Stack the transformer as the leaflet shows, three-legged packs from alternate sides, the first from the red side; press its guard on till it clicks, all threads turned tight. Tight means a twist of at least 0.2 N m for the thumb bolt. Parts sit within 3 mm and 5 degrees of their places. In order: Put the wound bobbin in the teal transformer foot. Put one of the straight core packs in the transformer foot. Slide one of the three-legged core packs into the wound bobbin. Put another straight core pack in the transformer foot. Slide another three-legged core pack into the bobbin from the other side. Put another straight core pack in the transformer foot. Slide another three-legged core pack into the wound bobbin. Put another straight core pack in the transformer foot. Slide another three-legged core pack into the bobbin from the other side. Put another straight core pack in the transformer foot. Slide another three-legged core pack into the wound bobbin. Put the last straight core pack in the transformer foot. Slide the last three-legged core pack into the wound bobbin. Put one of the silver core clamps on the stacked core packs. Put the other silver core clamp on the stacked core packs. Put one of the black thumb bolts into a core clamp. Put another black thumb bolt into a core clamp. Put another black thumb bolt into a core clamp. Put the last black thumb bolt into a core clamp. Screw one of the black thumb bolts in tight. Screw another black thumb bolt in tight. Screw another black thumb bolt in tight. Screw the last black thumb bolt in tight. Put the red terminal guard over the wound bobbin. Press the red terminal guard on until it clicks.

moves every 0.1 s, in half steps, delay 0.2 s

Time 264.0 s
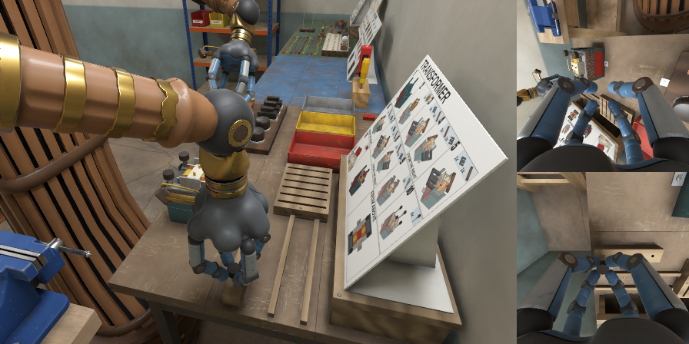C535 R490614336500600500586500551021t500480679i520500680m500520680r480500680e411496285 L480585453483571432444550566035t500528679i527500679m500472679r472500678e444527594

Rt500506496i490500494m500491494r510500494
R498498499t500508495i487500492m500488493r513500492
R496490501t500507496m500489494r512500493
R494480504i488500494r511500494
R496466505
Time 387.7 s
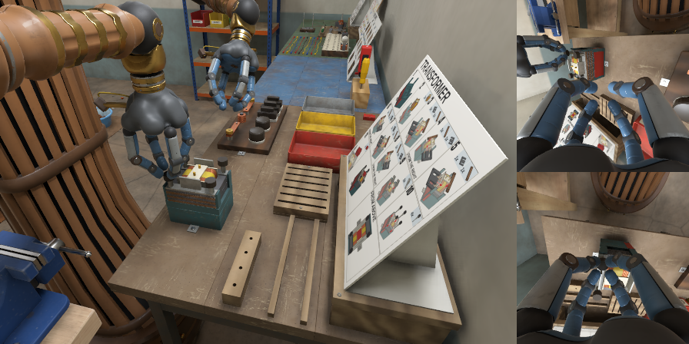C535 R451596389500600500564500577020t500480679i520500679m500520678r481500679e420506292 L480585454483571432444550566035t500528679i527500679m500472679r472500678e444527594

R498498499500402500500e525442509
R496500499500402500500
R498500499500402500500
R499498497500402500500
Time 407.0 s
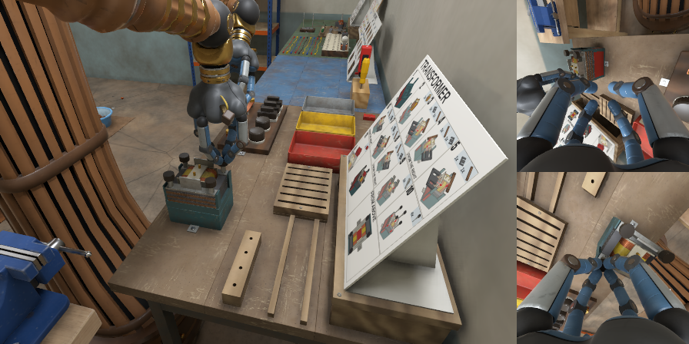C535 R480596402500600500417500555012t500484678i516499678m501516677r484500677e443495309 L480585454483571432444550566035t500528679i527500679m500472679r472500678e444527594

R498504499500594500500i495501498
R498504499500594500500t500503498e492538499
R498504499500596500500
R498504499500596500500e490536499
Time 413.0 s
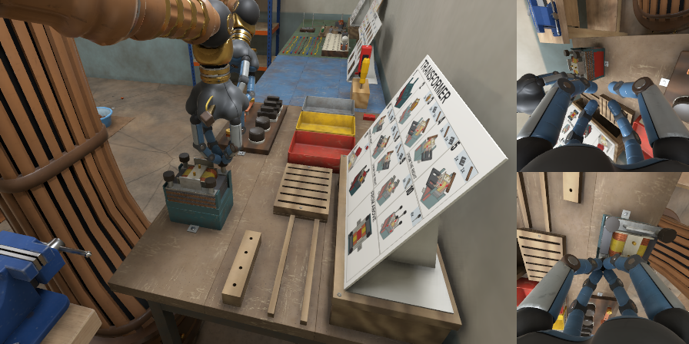C535 R480597402500600500447500585010t500485677i515499677m501514676r486500677e442500309 L480585454483571432444550566035t500528679i527500679m500472679r472500678e444527594

R496506499500596500500i492501496m499494497r507500497e492536499
R497506497500598500500t500504498i491501496m499493497r508500496
R497506497500598500500t500504498i490501495m499492496r509500495
R496506499500596500500t500504498i489501494m499490495r510500494e489540500
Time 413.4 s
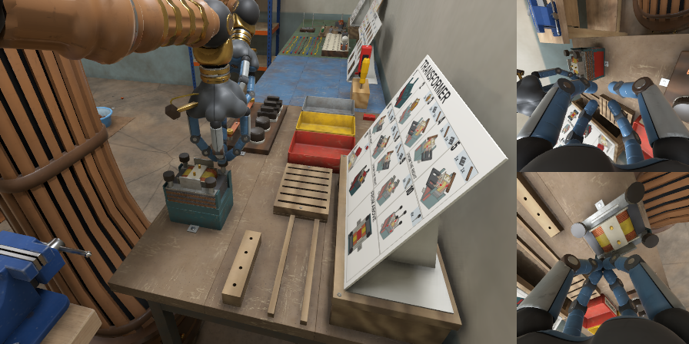C535 R480597402500600500517500598007t500487676i515499677m501514676r486500677e440507308 L480585454483571432444550566035t500528679i527500679m500472679r472500678e444527594

R496506499500596500500t500504497i488501493m499489493r512500493
R496506499500598500500t500505497i487501493m500488493r513500493
R496506499500600500500t500506497i486501492r514500492e486546504
R496506499500602500500t500507496i485502491m500486492r515500491
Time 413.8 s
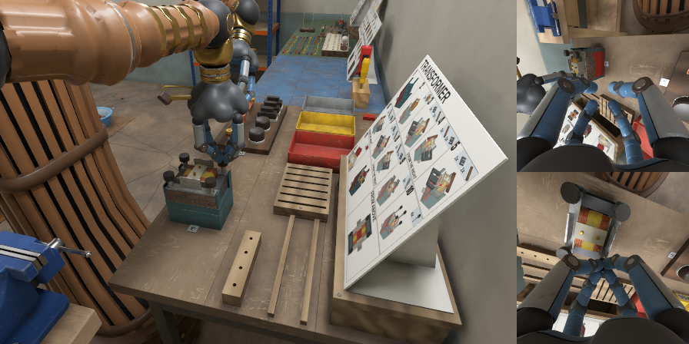C535 R480597402500600500579500562007t500487676i514498677m500513676r486500677e437516308 L480585454483571432444550566035t500528679i527500679m500472679r472500678e444527594

R496506499500602500500i484502490m500485491r516500490e483548505
R496506499502600501500t500508495i483501489m500484490r517500489
R496506499502600501500t500509495i482501489m500483489r518500489e482550509
R496506499500602500500t500510494i481501488m500482488r519500488
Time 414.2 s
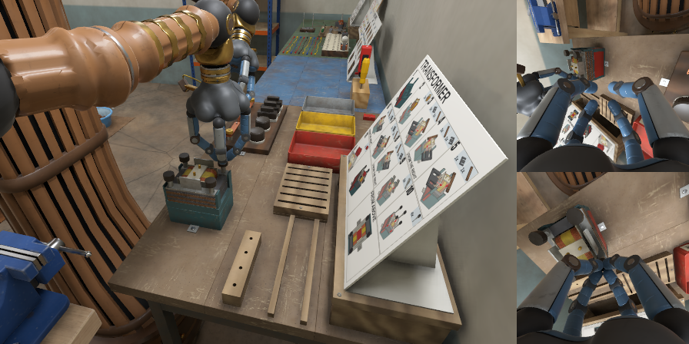C535 R480597402500600500600500500007t500487676i514499677m500513676r486500677e435523309 L480585454483571432444550566035t500528679i527500679m500472679r472500678e444527594

R496506501500602500500i480501487m500481488r520500487
R496506501501600498500t500511493i479501486m500480487r521500486e478554514
R496506501501600498500t500512492i478501485m500479485r522500485
R496506501500594500500i477501484m500478485r523500484e481550519
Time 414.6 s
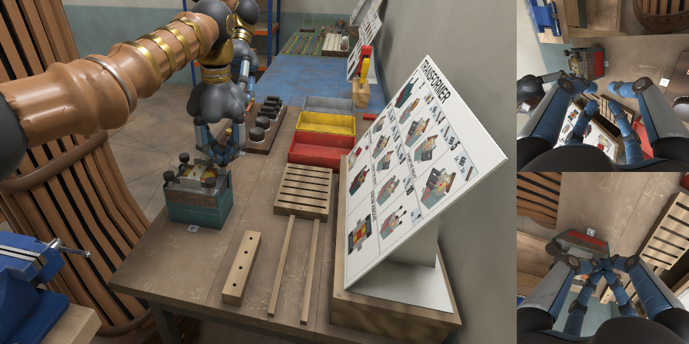C535 R480597402500600500565500424006t500488676i514499677m500513677r486500677e430536311 L480585454483571432444550566035t500528679i527500679m500472679r472500678e444527594

R497506501500560500500t500513492i476501484m499477484r524500484
Rt500514491i475501483m499476483r525500483
Ri474501482m500475483r526500482
Rt500515490i473501481m500474481r527500481
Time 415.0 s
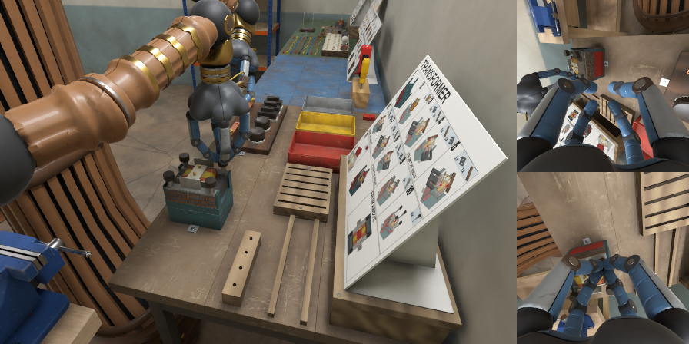C535 R480597402500600499526499404006t500488676i514499677m500514677r486500677e427543314 L480585454483571432444550566035t500528679i527500679m500472679r472500678e444527594

R497504501502504501500
R497500501502518501500t500510494i480501487m500481487r520500487e504490495
R497496501501522498500t500500499i494501496m500495496r506500496e510472489
R497496501501478498500t500493503i504501502m500505502r496500502e516460484
R497496501500428500500t500492503i506501502m500507502r494500502
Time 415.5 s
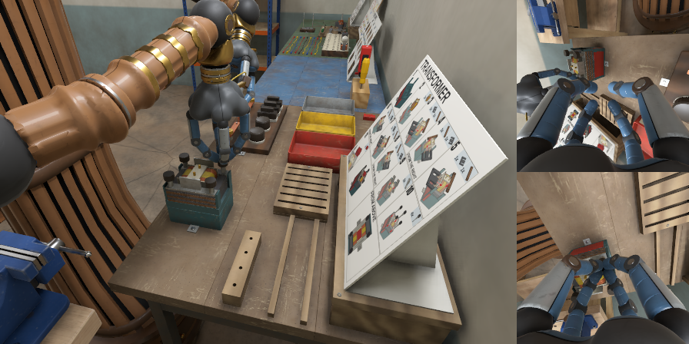C535 R480597402500600500521500402006t500488676i514499677m500514676r486500677e428542314 L480585454483571432444550566035t500528679i527500679m500472679r472500678e444527594

R498496499500406500500i507500503m500507503r493500503e518450485
R497498497502402501500i504500501m500504502
R497498497502402501500m500501501r499500501e515450486
R497498497500402500500r501500500
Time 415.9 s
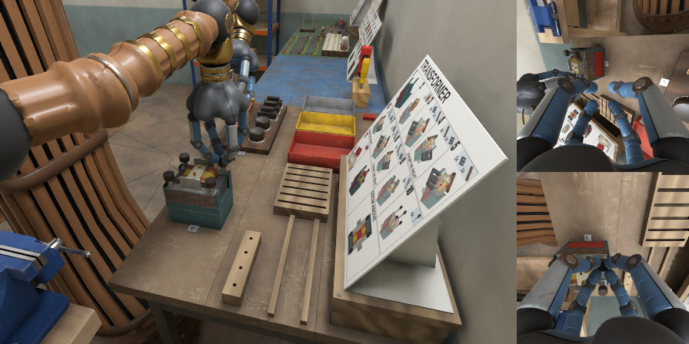C535 R480596402500600499567499425020t500480678i520500679m500520679r480500679e432530310 L480585454483571432444550566035t500528679i527500679m500472679r472500678e444527594

R499498497500406500500
R496498499500412500500
R498498499500416500500e507480498
R496498499499412502500
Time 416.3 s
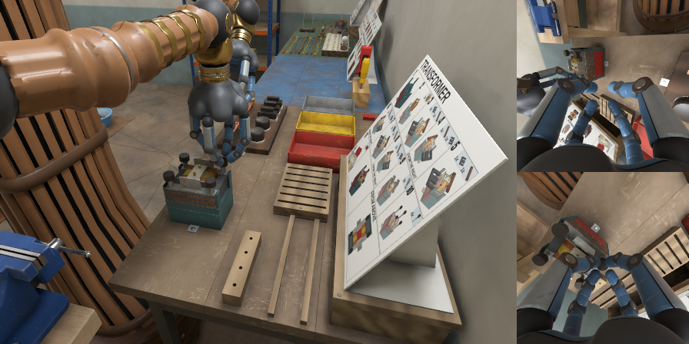C535 R480596402500600500599500490021t500480679i520500679m500520679r480500679e435520308 L480585454483571432444550566035t500528679i527500679m500472679r472500678e444527594

R496500501499406502500
R498498499502404501500e513458498
R499498497502404501500
R497498497500406500500
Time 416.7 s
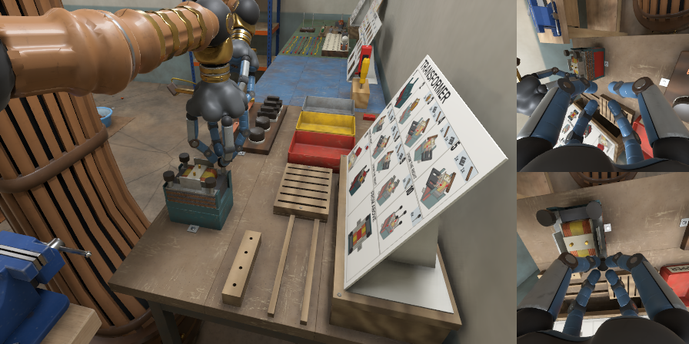C535 R480596402500600499588500548021t500480679i520500679m500520679r480500679e437516308 L480585454483571432444550566035t500528679i527500679m500472679r472500678e444527594

R496498499500406500500e514464503
R498500499500406500500
R498498499500406500500e513464505
R498498499500406500500
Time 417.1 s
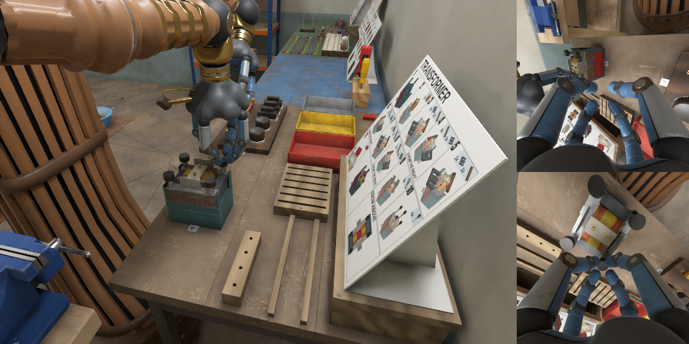C535 R480596402500600500524500597021t500480679i520500679m500520679r480500679e440506308 L480585454483571432444550566035t500528679i527500679m500472679r472500678e444527594

R496498499500408500500
R497498497500408500500e506470500
R496498499500406500500
R496500499500406500500e509472505
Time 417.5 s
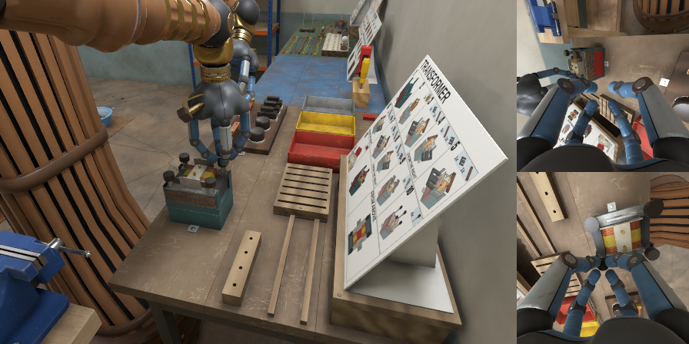C535 R480596402500600499462501592021t500480679i520500679m500520679r480500679e442500309 L480585454483571432444550566035t500528679i527500679m500472679r472500678e444527594

R498500499502406501500
R499498497500406500500e508474507
R496498499500408500500t500501500i499500500m500498499r502500499
R496502499500426500500t500504500i495500500m500494499r505500499
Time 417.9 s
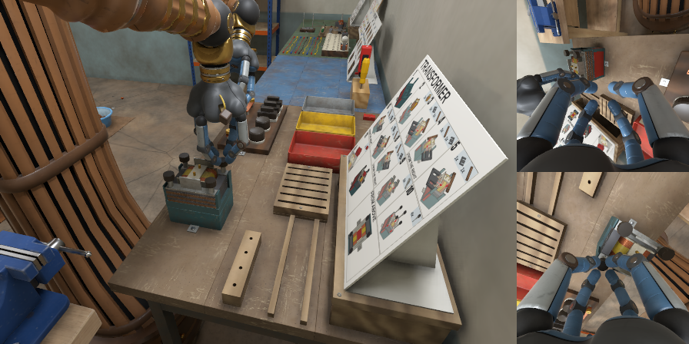C535 R480596402500600500410500543021t500480679i520500679m500520679r480500679e444494310 L480585454483571432444550566035t500528679i527500679m500472679r472500678e444527594

R498508499500454500500m500495500r505500500e505494504
R498506499501508498500t500502500i498500500m500499500r501500500e500506500
R498504499501562498500t500503498i493499496m500493496r507500496e497516497
R499506497502590501500i493500495
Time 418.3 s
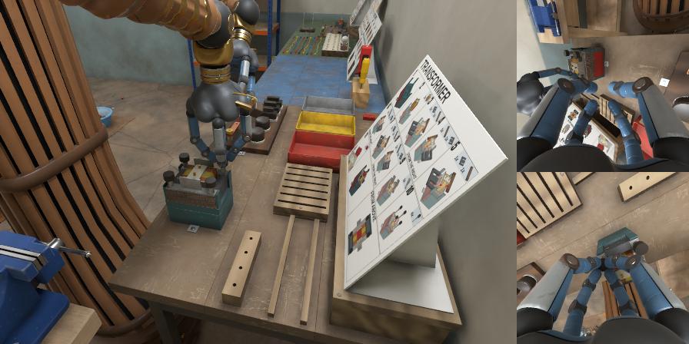C535 R480597402500600499400500491015t500483679i518500679m500517679r483500679e445490311 L480585454483571432444550566035t500528679i527500679m500472679r472500678e444526594

R497504497502596501500r506499496
R498504499500598500500m499494497r505499497e493532495
R496504499500598500500i494501497
R496502499500596500500
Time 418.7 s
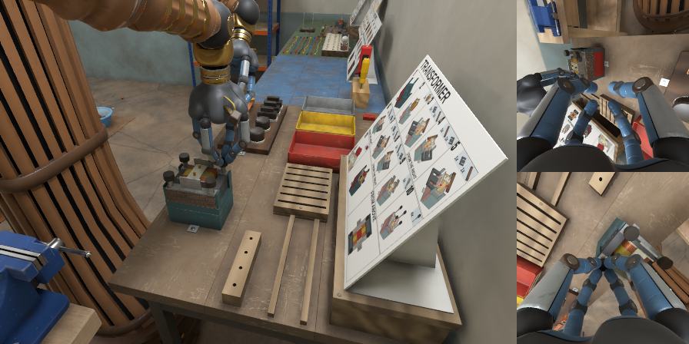C535 R480597402500600500411500545014t500483678i517499678m501516678r484501678e444495309 L480585454483571432444550566035t500528679i527500679m500472679r472500678e444527594

R496502499500596500500t500503498i495501498e492532497
R496504499500598500500
R496504499500598500500
R499504497500596500500e490538499
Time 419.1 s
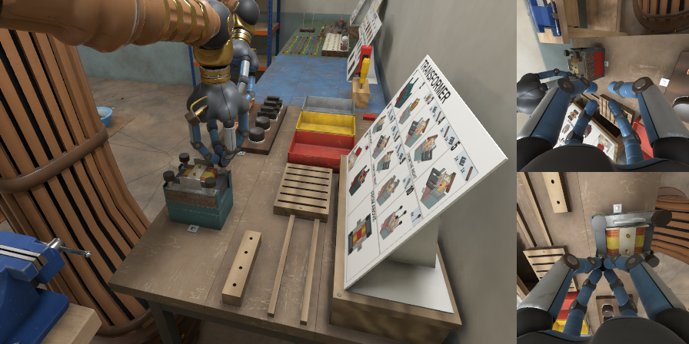C535 R480597402500600500472500596013t500483678i516499678m501516678r484500678e441503308 L480585454483571432444550566035t500528679i527500679m500472679r472500678e444527594

R496504499500596500500
R496504499500596500500
R496504499500596500500i496502498m498496497r505498498e489540502
R496504499500600500500
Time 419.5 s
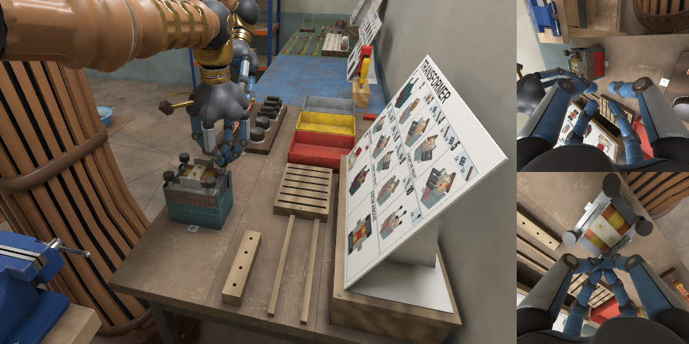C535 R480597402500600500543500590012t500484677i516499678m500515678r484500677e438511308 L480585454483571432444550566035t500528679i527500679m500472679r472500678e444527594

R496504499500602500500m499497498e488544504
R496504499500600500500i496501498m501497499r505500498
R496504499500600500500
R496504499500602500500e485548507
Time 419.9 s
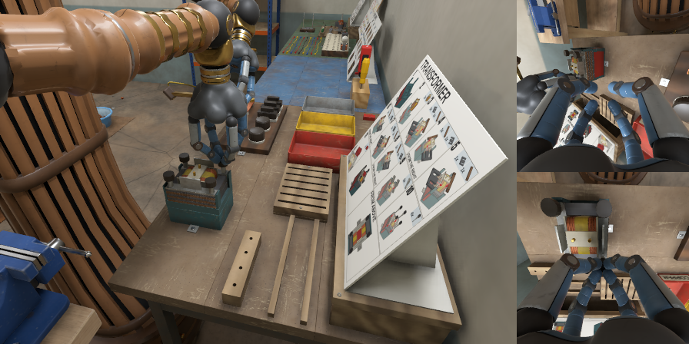C535 R480597402500600500589500545010t500484677i515500677m499514676r485500678e436517308 L480585454483571432444550566035t500528679i527500679m500472679r472500678e444527594

R496506499500602500500
R496506499500600500500e482550511
R496506501500600500500i495501498m500496498r506499497
R496506501500602500500t500502499i494501497m499495497r507499496e481554517
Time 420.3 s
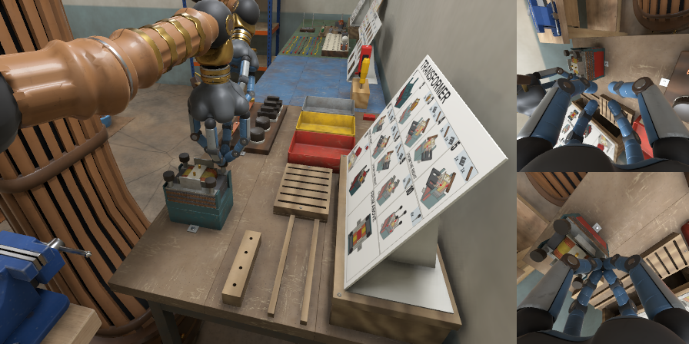C535 R480597402500600500596500471009t500485677i515499677m500513676r485501678e433528309 L480585454483571432444550566035t500528679i527500679m500472679r472500678e444527594

R496506501500602500500t500503498i493501496m499494496r508499495
R496506501500594500500t500504498i492501496m500493496r509499495e481552519
R496506501501558498500i491501495m499492495r510499494
R496506501501520498500t500503499i490501495m500490495r511499494
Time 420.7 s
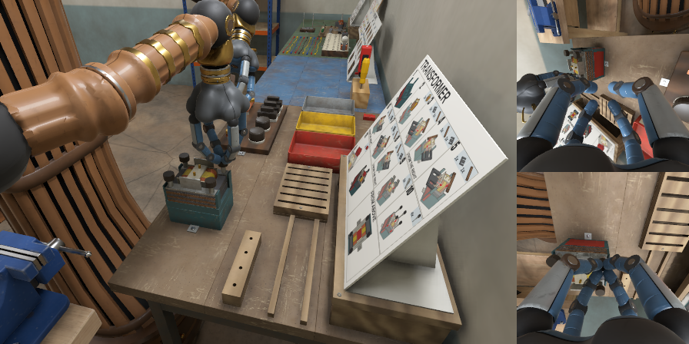C535 R480597402500600500550500413008t500486676i514499677m501514676r486501677e429539312 L480585454483571432444550566035t500528679i527500679m500472679r472500678e444527594

R497506501500504500500t500504498i489500494m500489494r512499493
Rt500505497i488500493m500488493r513499492
R497504501500504500500i487500492
R496500501500518500500t500502499i492500495m500492495r509499495
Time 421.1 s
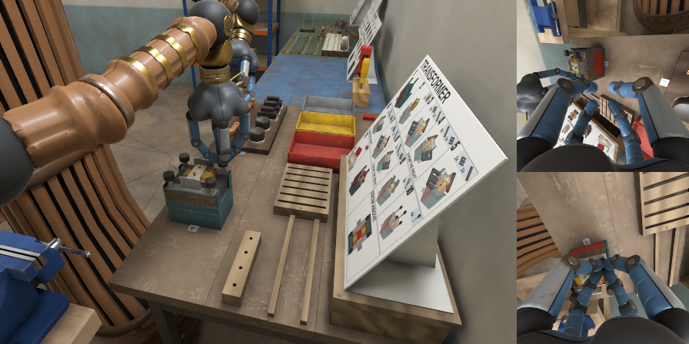C535 R480597402500600500527500404007t500487675i514500677m500514677r485501677e427543314 L480585454483571432444550566035t500528679i527500679m500472679r472500678e444527594

R496494501502522501500t500497501i499500499m500500499r501499499
R497494501502480501500t500493503i505500502m499505502r495499502e506484494
R497494501500428500500i506500502m499506502r494499502
R496496499500406500500m500506502e521448482
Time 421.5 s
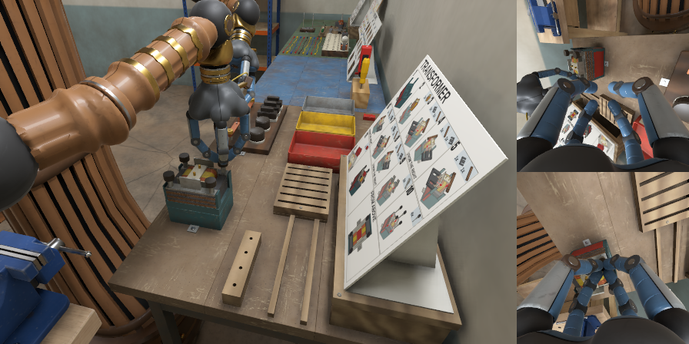C535 R480597402500600500518500402007t500487675i514500677m501514676r485501677e427544314 L480585454483571432444550566035t500528679i527500679m500472679r472500678e444527594

R496500499500402500500m500503501r498500501
R499498497502402501500e516450484
R497498497502402501500
R497498497500402500500e517452489
